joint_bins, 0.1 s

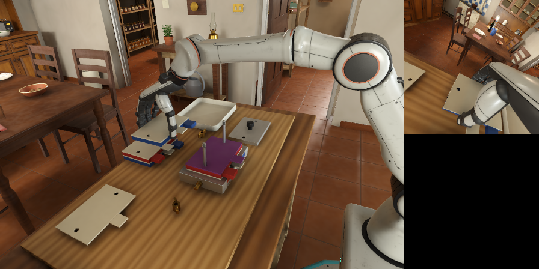R joints 1 27 69 -9 55 -11, 802 33 135, -1 13 -99, 100 -8 -3, 114, tips 22 2 177, 30 136 179, 5 138 178, -18 140 172, -40 137 151. Torso joints 379. Base. Camera 302 627 566, 41 -75 -52, -89 -46 -5

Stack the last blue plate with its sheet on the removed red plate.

128 141 113 127 130 127 187 128 128 128 128 128 128 128 128 128 128 128 128 128 128 128 128 128 128 128
